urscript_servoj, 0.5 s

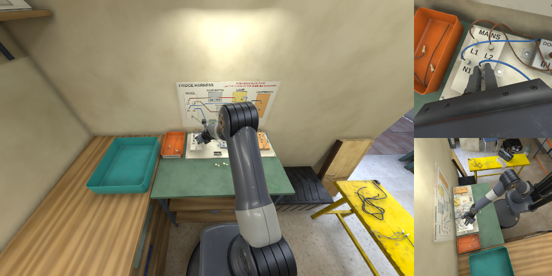R joints -13 56 76 47 20 -65, 669 202 61, 48 37 -80, 61 -79 0, 11. Torso joints 480. Base. Head 0 45. Camera 22 154 728, 71 0 -71, 0 -100 0
servoj([-0.2349, 0.9718, 1.3242, 0.8155, 0.3420, -1.1304])
rq_move(230)
set_torso([0.480])
set_base([0.000, 0.000, 0.0000])
set_head([0.0001, 0.7862])

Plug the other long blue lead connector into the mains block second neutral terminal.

servoj([-0.2347, 0.9912, 1.3185, 0.8288, 0.3366, -1.1461])
rq_move(255)
set_base([0.000, 0.000, -0.0001])
set_head([-0.0028, 0.7863])
